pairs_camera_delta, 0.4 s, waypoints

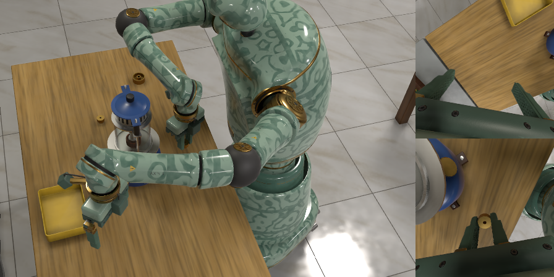R -68 11 1648, -5 65 76, 69 -53 50, 23. L -220 188 1247, -4 65 76, 42 -68 60, 110. Base. Camera 1361, 5 -66 -75

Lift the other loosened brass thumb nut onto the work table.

R: position x=+9 y=+24 z=+55 rotation rx=-0.7 ry=+11.2 rz=+12.8 grip=-22 | L: position x=+0 y=+0 z=+0 | base forward=+0 left=+0 turn_left=+0.0
